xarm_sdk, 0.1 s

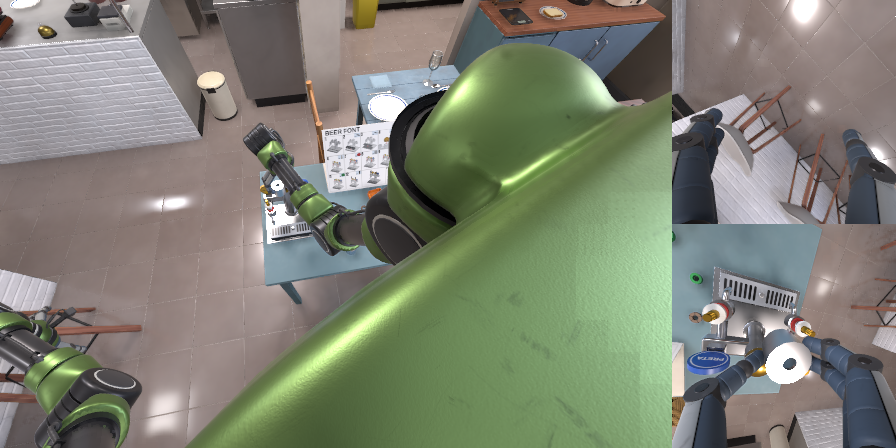R 600 -308 1050, 10 26 -96, 30 91 28, 39, tips 0 -28 145, 12 28 147, -12 28 146. L 689 442 1045, 45 16 -88, -89 4 -45, 126, tips 0 75 145, 12 -74 147, -12 -74 147. Base. Head -48 63. Camera 78 -46 1816, 30 -34 -89, -74 -67 0
right.set_servo_cartesian([600.1, -307.7, 1050.0, 164.0, 0.6, 161.3])
right.set_gripper_position(266)
right.move_thumb(0.0, -28.3, 144.9)
right.move_index(11.5, 28.1, 146.5)
right.move_middle(-11.5, 28.4, 146.4)
left.set_servo_cartesian([688.5, 441.9, 1044.5, -153.0, 9.5, -87.7])
left.set_gripper_position(850)
left.move_thumb(0.0, 75.2, 145.4)
left.move_index(11.5, -74.1, 146.5)
left.move_middle(-11.5, -74.1, 146.5)
base.move(0.0, 0.0, 0.0)
head.move(-47.8, 63.0)

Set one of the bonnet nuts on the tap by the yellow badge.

right.set_servo_cartesian([616.9, -261.8, 1043.4, 163.8, 0.5, 161.8])
right.set_gripper_position(165)
right.move_thumb(0.0, -12.7, 140.2)
right.move_index(11.5, 15.2, 143.5)
right.move_middle(-11.5, 14.7, 143.4)
left.set_servo_cartesian([688.4, 442.0, 1044.4, -152.9, 9.4, -87.7])
base.move(-0.1, 0.1, 0.0)
